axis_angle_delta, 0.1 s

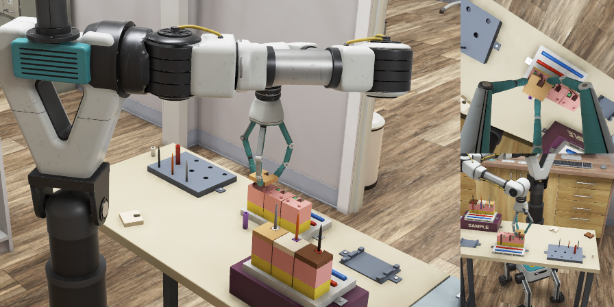R 397 -330 116, 0 0 -100, -56 -83 0, 50, tips 0 -30 199, 27 16 199, -28 17 199. Base. Camera -1150 -524 902, 89 16 -42, 19 -98 3

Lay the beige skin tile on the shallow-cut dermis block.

position: -0.1 0.0 -0.4; rotation: -0.99 0.10 -0.08 0.1; gripper: 3.5; thumb: 0.0 1.0 -0.2; index: -1.7 -0.8 -0.5; middle: 1.7 -0.7 -0.5
